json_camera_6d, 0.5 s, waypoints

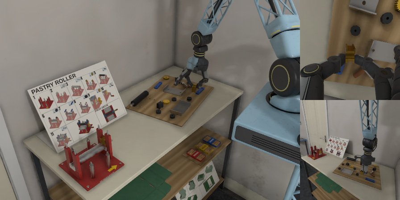R 255 -88 1625, -4 84 54, -94 -21 26, 12, tips 0 -19 175, 30 104 173, 0 16 177, -30 98 175. Camera 1707, -1 -85 -52
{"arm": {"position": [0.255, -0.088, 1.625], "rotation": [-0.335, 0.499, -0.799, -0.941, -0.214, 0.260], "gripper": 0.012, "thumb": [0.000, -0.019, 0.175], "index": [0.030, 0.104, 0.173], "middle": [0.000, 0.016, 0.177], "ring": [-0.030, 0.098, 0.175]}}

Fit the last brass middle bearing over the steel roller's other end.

{"arm": {"position": [0.211, -0.073, 1.574], "rotation": [-0.483, 0.458, -0.747, -0.875, -0.290, 0.388], "gripper": 0.000, "thumb": [0.000, 0.014, 0.157], "index": [0.030, 0.096, 0.176], "middle": [0.000, -0.034, 0.143], "ring": [-0.030, 0.094, 0.177]}}
